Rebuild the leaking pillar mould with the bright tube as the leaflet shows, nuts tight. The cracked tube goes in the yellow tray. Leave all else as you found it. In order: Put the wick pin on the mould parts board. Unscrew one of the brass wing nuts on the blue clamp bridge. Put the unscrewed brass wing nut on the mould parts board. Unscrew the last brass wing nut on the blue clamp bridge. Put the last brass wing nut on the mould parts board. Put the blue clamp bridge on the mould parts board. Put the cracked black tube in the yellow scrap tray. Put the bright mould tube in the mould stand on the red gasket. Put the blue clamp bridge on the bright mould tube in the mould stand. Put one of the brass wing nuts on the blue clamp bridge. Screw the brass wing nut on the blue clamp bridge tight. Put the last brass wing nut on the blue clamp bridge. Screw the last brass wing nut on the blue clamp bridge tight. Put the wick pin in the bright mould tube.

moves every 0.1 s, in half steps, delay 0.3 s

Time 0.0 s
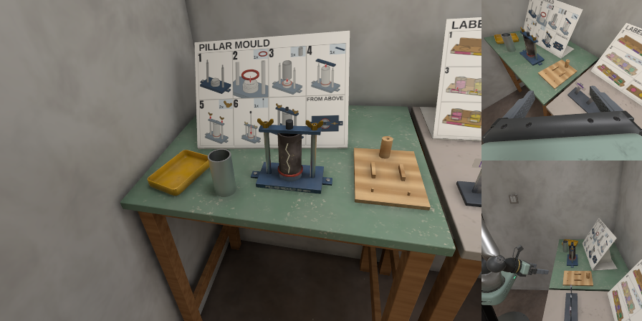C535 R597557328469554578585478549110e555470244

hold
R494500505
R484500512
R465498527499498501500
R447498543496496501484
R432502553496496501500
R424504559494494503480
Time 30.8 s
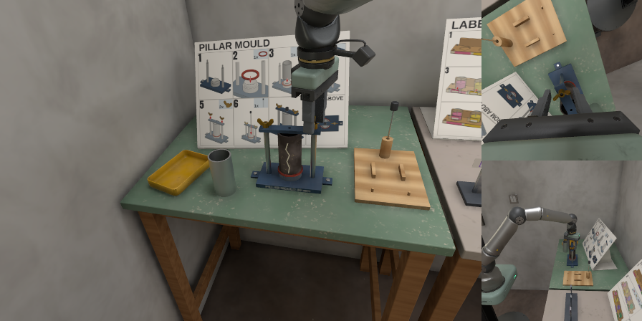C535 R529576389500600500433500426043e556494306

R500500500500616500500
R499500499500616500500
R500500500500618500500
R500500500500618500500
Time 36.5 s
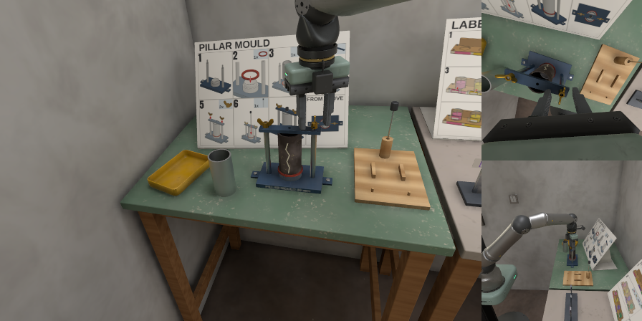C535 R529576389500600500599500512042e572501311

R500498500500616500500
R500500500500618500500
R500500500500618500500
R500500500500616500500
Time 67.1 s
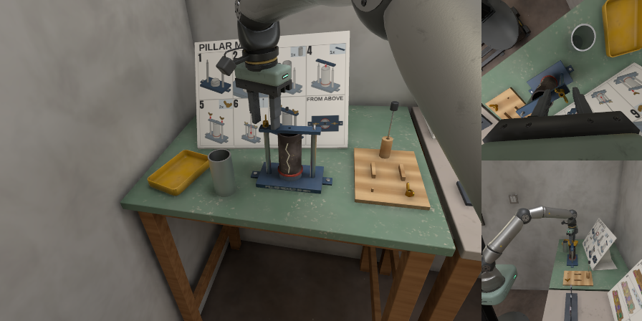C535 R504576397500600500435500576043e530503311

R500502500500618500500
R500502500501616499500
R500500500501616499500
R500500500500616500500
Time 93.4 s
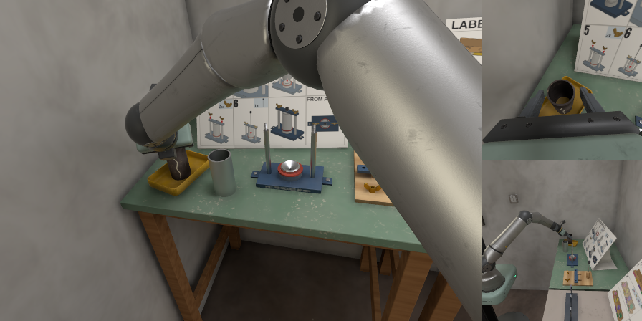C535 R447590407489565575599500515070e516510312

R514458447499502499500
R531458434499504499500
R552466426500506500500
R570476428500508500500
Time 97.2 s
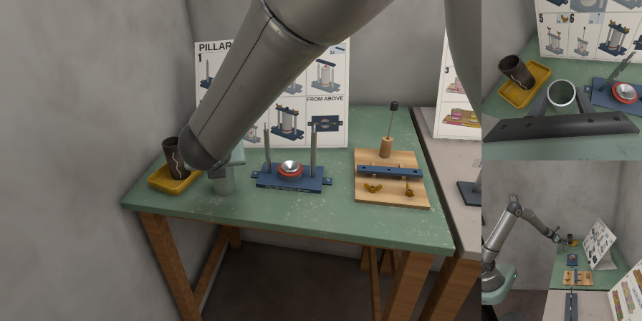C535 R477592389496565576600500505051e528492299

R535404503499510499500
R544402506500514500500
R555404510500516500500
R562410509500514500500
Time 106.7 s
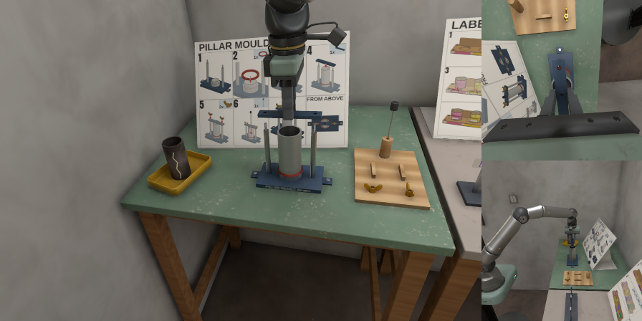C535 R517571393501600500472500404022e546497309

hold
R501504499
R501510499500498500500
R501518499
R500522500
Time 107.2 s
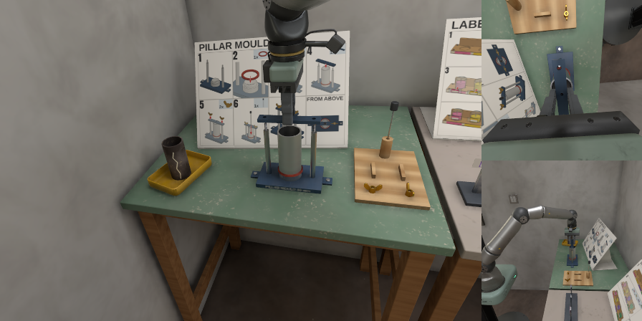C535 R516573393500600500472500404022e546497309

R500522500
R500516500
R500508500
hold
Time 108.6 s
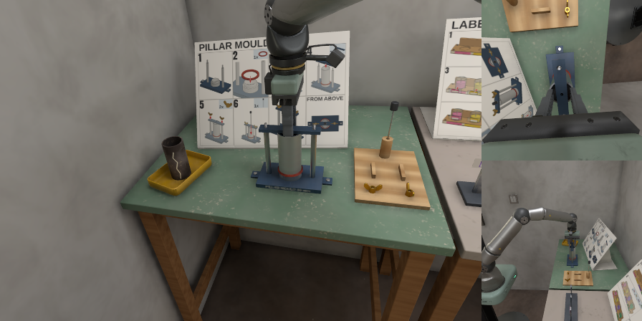C535 R517579393500600500472500404032e546498310

R538462482500508500497
R564476469500514500500
R584496459500518500500
R593516456500522500500
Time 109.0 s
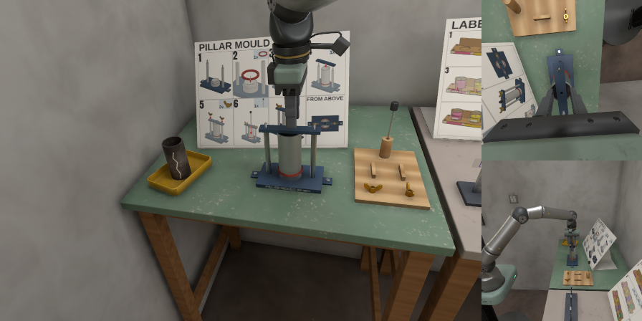C535 R519573391500600500470500404031e547496308

R591532458500522500497
R585548460500522500500
R577560463500522500500
R567572469500522500500
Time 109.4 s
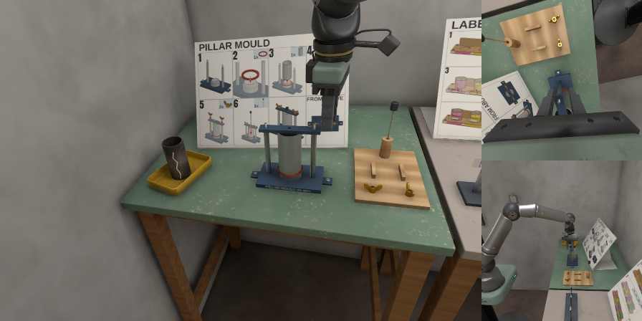C535 R538573383500600500457500410026e554488299

R555582474500522500500
R535580482500516500500
R519570491500510500500
R507550496
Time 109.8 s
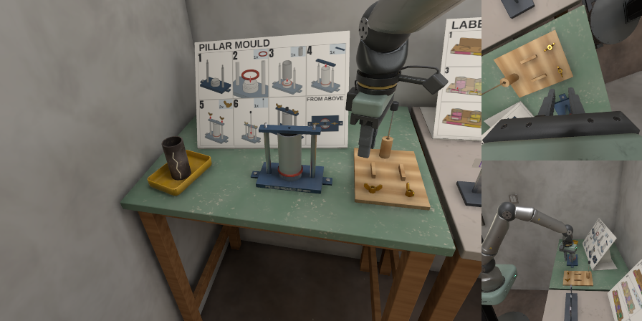C535 R554588375500600501442500418026e560486295

R503530500499502499500
R500514497
R500504500500500500500
hold
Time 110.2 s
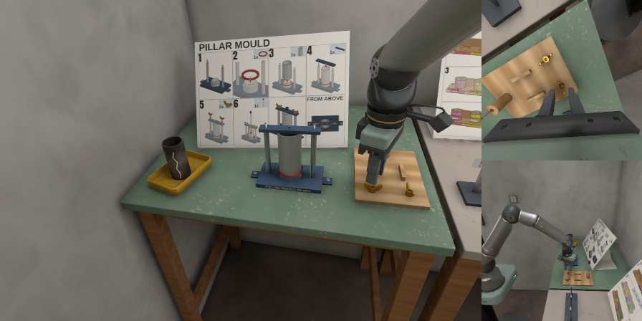C535 R558601373500600500437500423026e562489299

hold
R500516500
R499532499
R499536501
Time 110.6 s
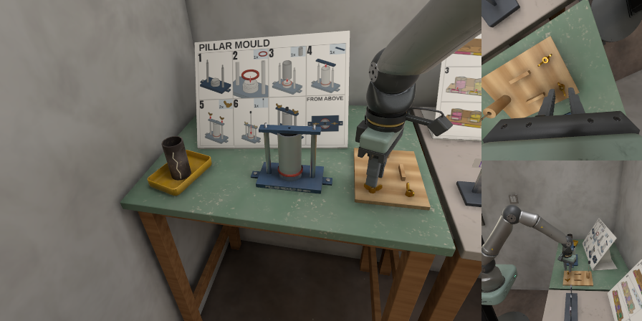C535 R558602373500600500437500423026e562490300

R500526500
R500514500
hold
hold
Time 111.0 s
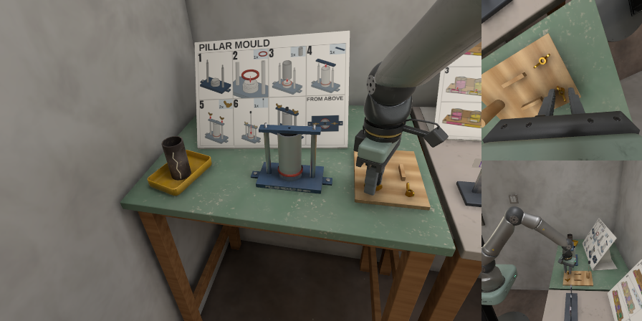C535 R557608373500600500437500423026e562492303

R500500500500500500474
hold
hold
hold
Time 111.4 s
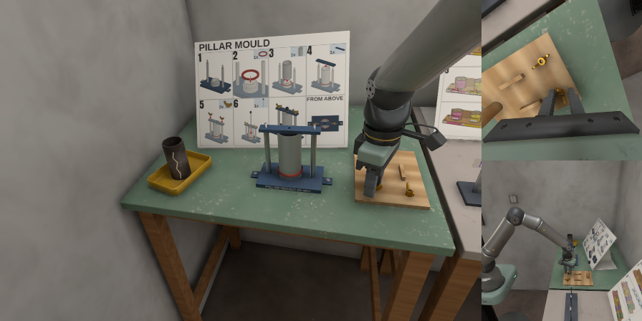C535 R557609373500600500437500423024e562493304

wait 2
R500486500
R500470500
R496444501500490500500
R490424507500478500500
R477414510500462500500
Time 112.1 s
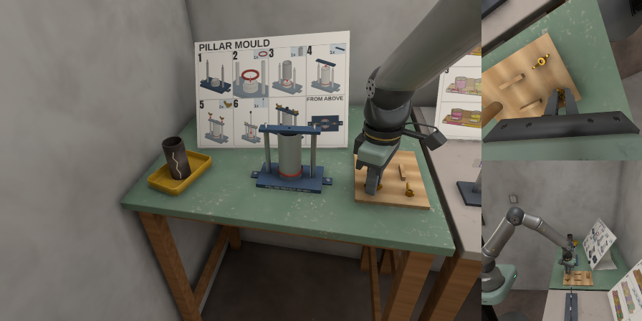C535 R557608373500600500437500423012e562492303

R461414517500446500500
R448418523500438500500
R436428528500436500500
R428438531500438500500
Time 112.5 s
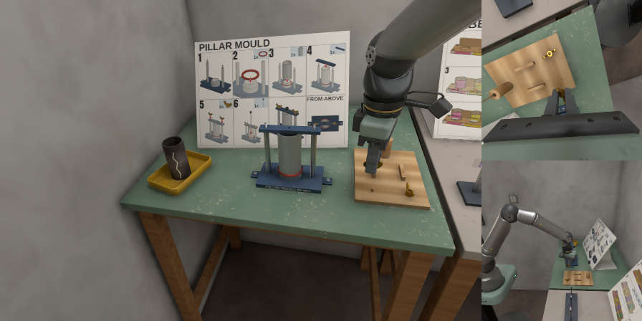C535 R555593374500600500451500413012e562487297

R422448533500438500500
R416456536500438500500
R413464538500438500500
R409474540500436500500
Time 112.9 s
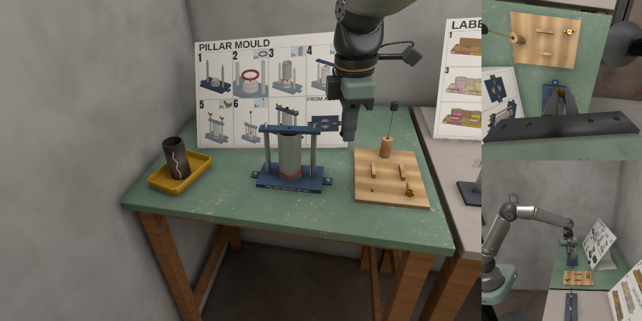C535 R541577380500600500496500400012e559487297

R409482540500438500500
R415492537500448500500
R425502533500458500500
R444516524501474501500
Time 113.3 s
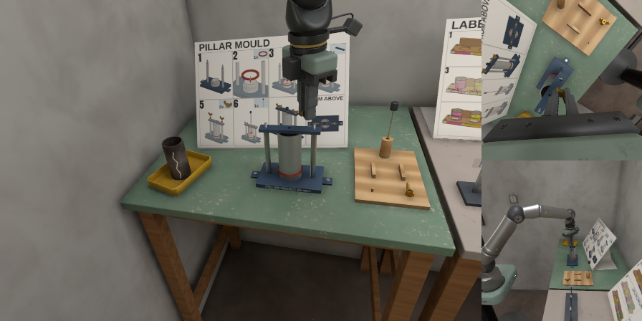C535 R522568388500600500544500410012e554493305

R465524515501488501500
R485524508
R496522504
R501514499
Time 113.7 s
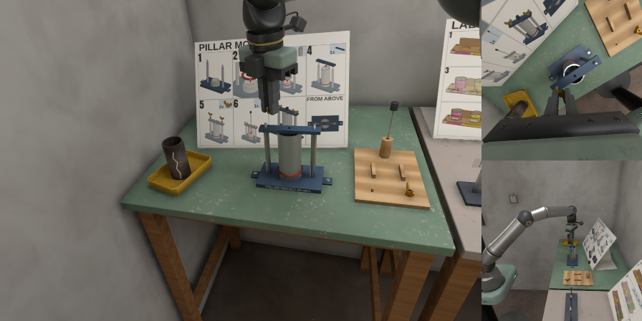C535 R506569395500600500570500429012e546503315

hold
hold
hold
R500506500
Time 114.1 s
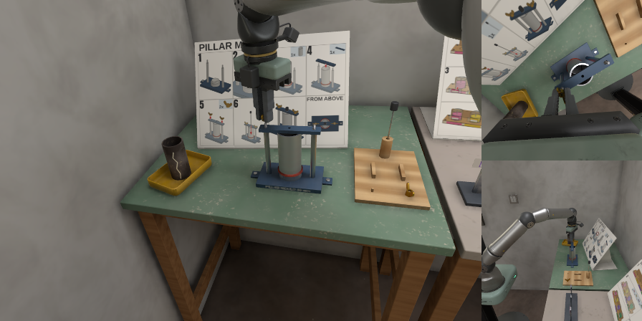C535 R504573396500600500571500430012e545505316

R499512501
R499514501
R500514500
hold
R500504500
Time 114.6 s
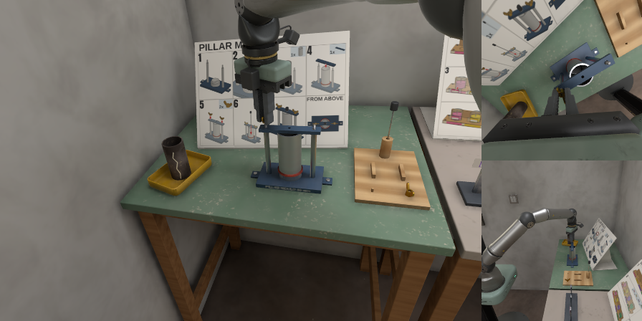C535 R504574396500600500571500430012e545505317

hold
hold
R500502500500548500500
R500502500500596500500
R500502500500612500500
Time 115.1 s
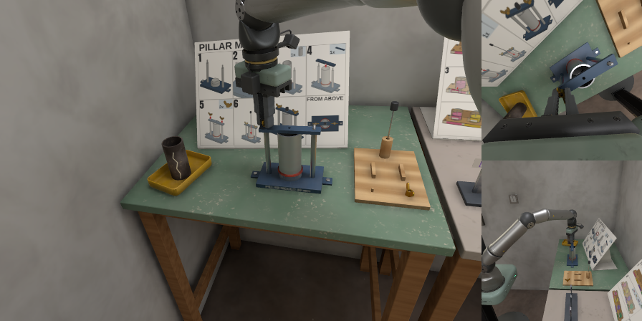C535 R504576396500600500571500430012e546505317

R500502500500614500500
R500502500499616499500
R500502500500614500500
R500502500500614500500
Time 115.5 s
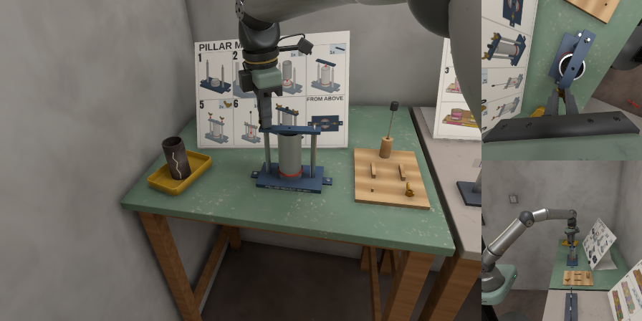C535 R504576396500600500511500401012e542504315

R500502500500614500500
R500502500500614500500
R500502500500614500500
R500502500500614500500
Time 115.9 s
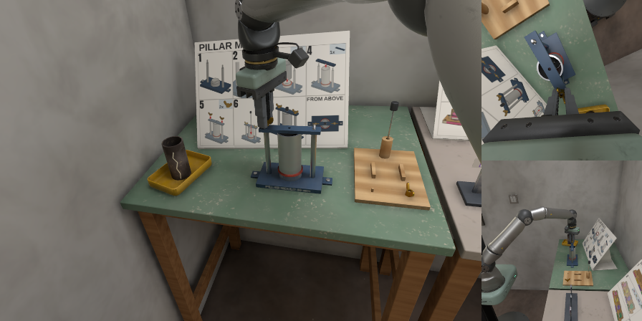C535 R504576397500600500430500428012e538503314

R500502500500614500500
R500502500500614500500
R500502500500614500500
R500502500500614500500
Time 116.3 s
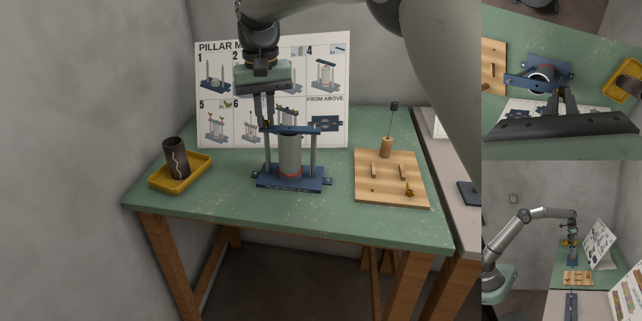C535 R504576397500600500400500507012e533502312

R500502500500614500500
R500502500500614500500
R500502500500614500500
R500502500501614499500
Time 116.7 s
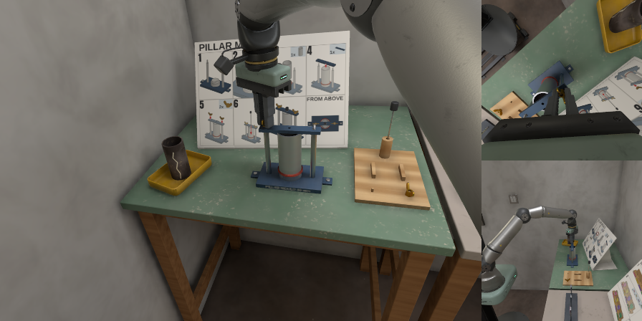C535 R504576397500600500441500581012e528503311

R500502500501614499500
R500502500500614500500
R500502500500614500500
R500502500501614499500
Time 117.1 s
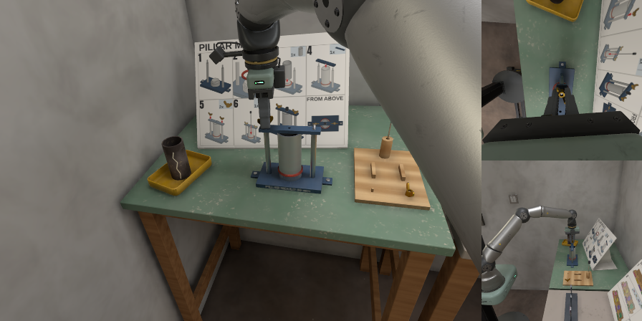C535 R504576396500600500525500597012e523503309

R500502500501606499500
R500502500501564499500
R500502500500522500500
hold
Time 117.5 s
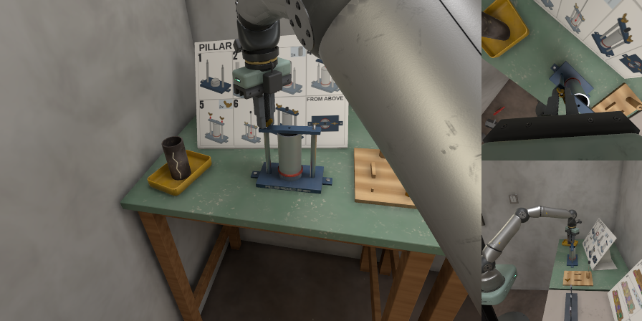C535 R504576396500600500590500544012e518504308

hold
R500502500500500500530
hold
hold
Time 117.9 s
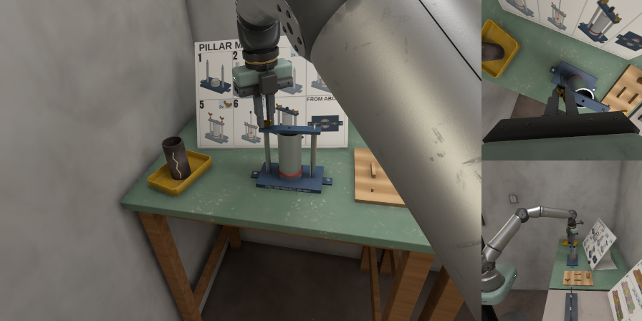C535 R504576396500600500596500526012e517505308

hold
R500500500500490500500
R500498500500450500500
R500496500500406500500
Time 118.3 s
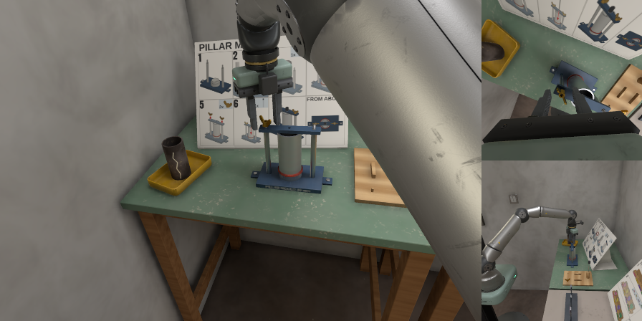C535 R504576396500600500597500526042e517505308

R500496500500386500500
R500498500500384500500
R500500500500384500500
R500500500500382500500
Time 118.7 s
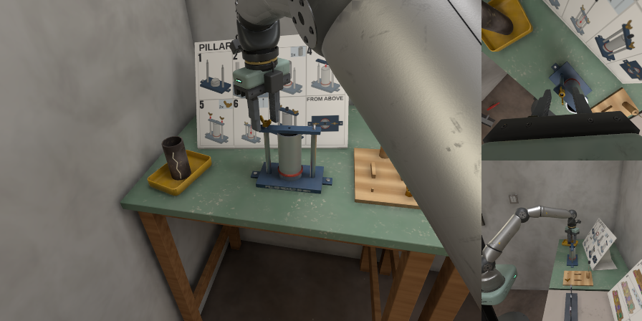C535 R504576396500600500573500569042e519504308

R500500500500382500500
R500500500500384500500
R500500500499384501500
R501500501499382501500
